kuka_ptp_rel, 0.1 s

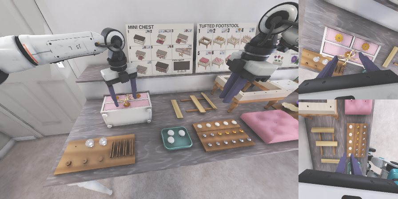R joints 103 56 -83 93 -82 107 -50, 471 -320 213, 1 0 -100, -100 0 -1, 17. L joints 105 25 -99 81 -76 90 91, 518 117 158, 0 0 -100, 58 -81 0, 86. Torso joints 293. Base. Head 0 42. Camera 154 0 489, 74 0 -67, 0 -100 0

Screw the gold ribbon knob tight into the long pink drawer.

R: PTP_REL {A1 0.09, A2 -0.05, A3 0.03, A4 -0.10, A5 0.05, A6 0.11, A7 -0.03}
L: PTP_REL {A1 1.07, A2 -0.18, A3 -1.50, A4 -0.02, A5 1.11, A6 -0.88, A7 11.79}
SET_torso({t1 -1.0})
